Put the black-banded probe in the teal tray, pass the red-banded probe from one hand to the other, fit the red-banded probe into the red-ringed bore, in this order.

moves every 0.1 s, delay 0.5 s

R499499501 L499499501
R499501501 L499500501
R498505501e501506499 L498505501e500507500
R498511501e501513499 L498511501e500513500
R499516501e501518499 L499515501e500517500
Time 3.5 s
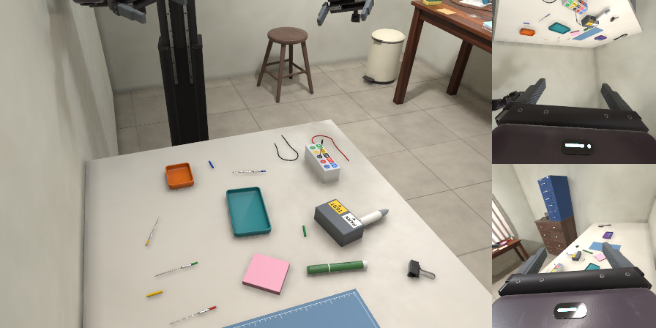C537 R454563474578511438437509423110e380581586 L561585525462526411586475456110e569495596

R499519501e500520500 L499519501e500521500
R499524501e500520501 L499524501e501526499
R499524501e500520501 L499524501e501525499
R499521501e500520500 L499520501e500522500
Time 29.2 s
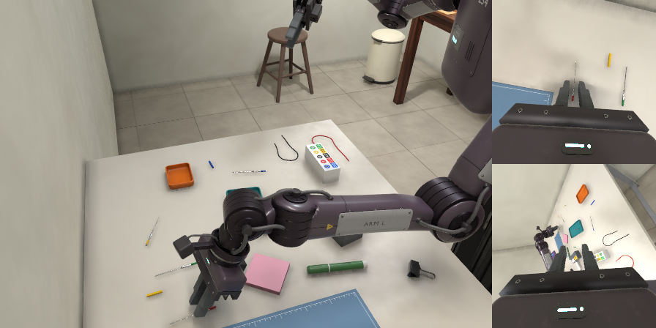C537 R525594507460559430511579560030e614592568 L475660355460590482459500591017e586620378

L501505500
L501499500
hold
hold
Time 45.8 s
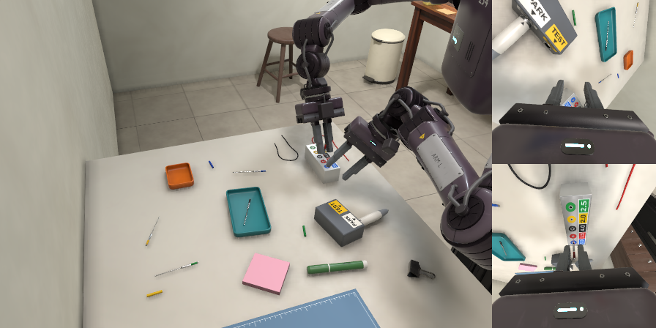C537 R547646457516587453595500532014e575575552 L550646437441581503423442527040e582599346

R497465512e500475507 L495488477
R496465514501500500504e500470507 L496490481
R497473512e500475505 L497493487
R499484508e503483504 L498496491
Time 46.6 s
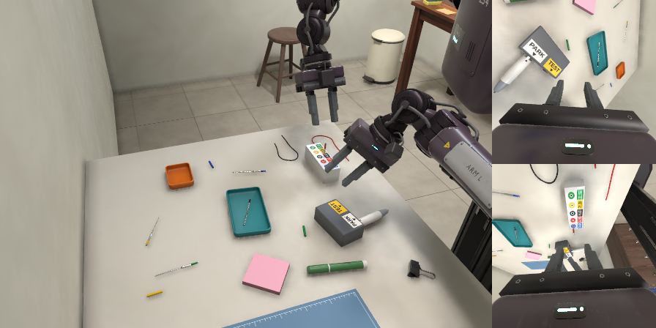C537 R545624463515587453595501532040e577561557 L546638422441581503423443527040e601598334

hold
hold
R501500501
hold
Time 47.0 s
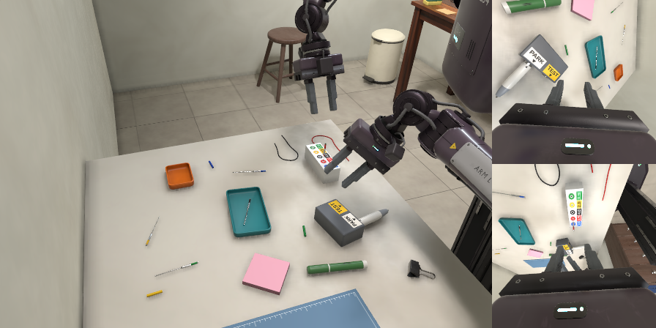C537 R545622464516587453595500532040e577559557 L545637420441581503423443527040e601598334

L502500502
hold
hold
hold
hold
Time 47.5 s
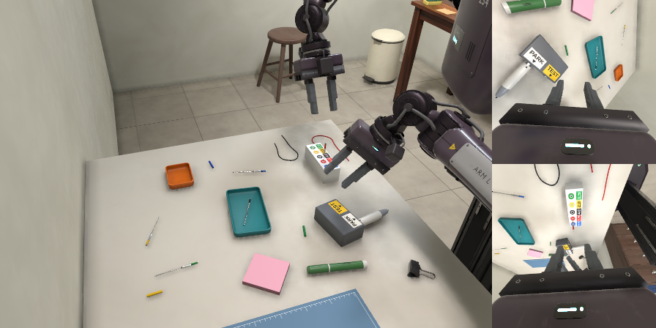C537 R545621465516587453595500532040e577559557 L545637420441581503423442527040e601597334

hold
hold
hold
hold
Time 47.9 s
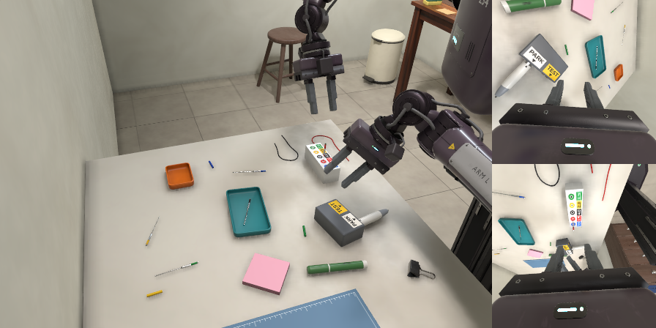C537 R545622465516587453595500532040e577559557 L545637420441581503423442527040e601597334

hold
hold
hold
hold
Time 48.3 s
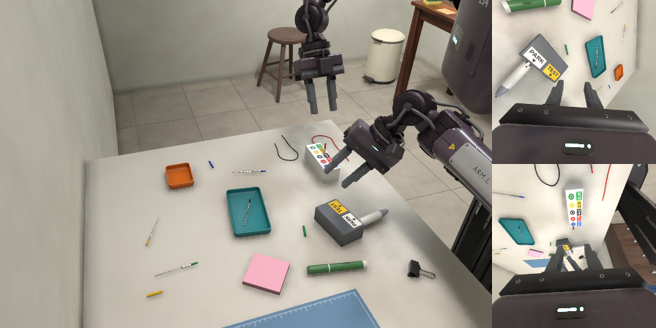C537 R545622465516587453595500532040e577559557 L545637420441581503423442527040e601597334

hold
hold
hold
hold
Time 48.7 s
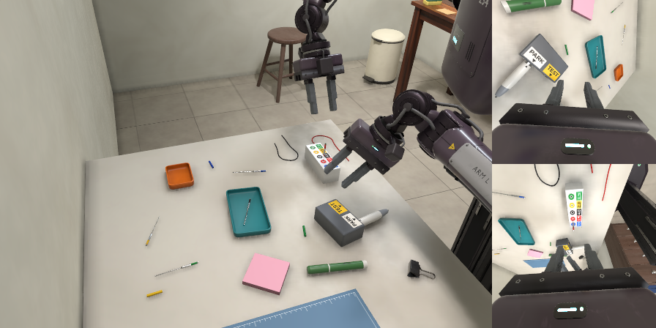C537 R545622465516587453595500532040e577559557 L545637420441581503423442527040e601597334

done
